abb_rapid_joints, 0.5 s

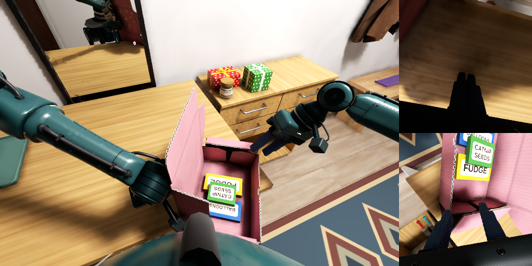R joints 61 58 -66 105 100 -70 29, 444 -171 917, 1 56 -83, -19 82 55, 42. L joints 94 23 -124 127 53 -78 137, 360 111 830, 37 15 -92, -39 92 -1, 3. Torso joints 383. Base. Head 0 45. Camera 111 0 1313, 71 0 -71, 0 -100 0
T_ROB_R: MoveAbsJ [61.2,57.5,-65.6,105.1,100.4,-70.0,29.3], vmax, fine, tool0;
T_ROB_R: g_MoveTo 42.1;
T_ROB_L: MoveAbsJ [93.9,23.5,-124.3,127.2,53.0,-78.0,136.7], vmax, fine, tool0;
T_ROB_L: g_MoveTo 2.5;
Set_torso [382.7];
Set_base [0.0,0.0,0.0];
Set_head [0.0,45.0];

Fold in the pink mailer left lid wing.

T_ROB_R: MoveAbsJ [71.3,49.5,-78.5,127.4,67.0,-90.9,85.0], vmax, fine, tool0;
T_ROB_R: g_MoveTo 29.1;
T_ROB_L: MoveAbsJ [93.9,23.4,-124.2,127.1,53.3,-78.1,136.7], vmax, fine, tool0;
T_ROB_L: g_MoveTo 6.3;
Set_head [-0.1,45.0];
